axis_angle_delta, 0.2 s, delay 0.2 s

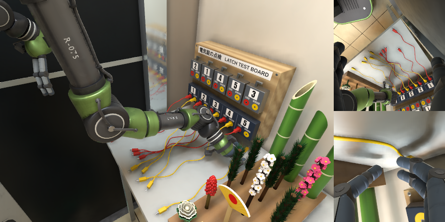R 215 -720 812, 12 -74 -66, 99 5 13, 22, tips 0 -20 146, 12 19 147, -12 19 147. L 309 -92 1113, 8 -21 -97, 96 -26 14, 126, tips 0 75 145, 12 -74 147, -12 -74 147. Base. Camera -282 -404 1370, 83 -4 -56, -5 -100 0

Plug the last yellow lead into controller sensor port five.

right position: -0.9 0.8 -1.2; rotation: -0.12 0.33 -0.94 3.2; gripper: 2.2; thumb: 0.0 0.0 0.0; index: 0.0 0.0 0.0; middle: 0.0 0.0 0.0
left position: 0.0 0.0 0.0
base: 0.0 0.0 0.0
